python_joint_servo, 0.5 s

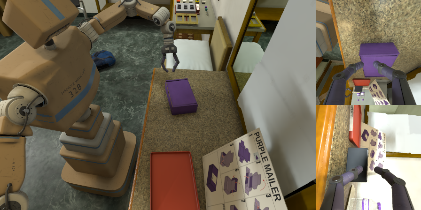R joints 25 61 -59 35 58 60 108, 475 -561 76, 87 49 0, 0 0 100, 27, tips 0 -22 146, 0 22 146. L joints 122 48 -125 83 -52 37 -27, 494 305 127, 15 -47 -87, 95 31 0, 22, tips 0 20 146, 0 -19 146. Torso joints 377. Base. Camera 571 -566 785, -12 65 -75, 99 17 0
right.servo_j([0.444, 1.064, -1.021, 0.610, 1.005, 1.044, 1.886])
right.gripper.move(0.027)
right.move_thumb(0.000, -0.022, 0.146)
right.move_index(0.000, 0.022, 0.146)
left.servo_j([2.128, 0.839, -2.175, 1.444, -0.902, 0.644, -0.476])
left.gripper.move(0.022)
left.move_thumb(0.000, 0.020, 0.146)
left.move_index(0.000, -0.019, 0.146)
torso.move(0.377)
base.move(0.000, 0.000, 0.000)

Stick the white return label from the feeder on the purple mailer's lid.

right.servo_j([0.542, 1.042, -1.140, 0.610, 0.981, 0.981, 1.867])
right.gripper.move(0.013)
right.move_thumb(0.000, -0.014, 0.146)
right.move_index(0.000, 0.014, 0.146)
left.servo_j([2.127, 0.840, -2.175, 1.445, -0.901, 0.642, -0.476])
base.move(0.000, 0.000, -0.001)
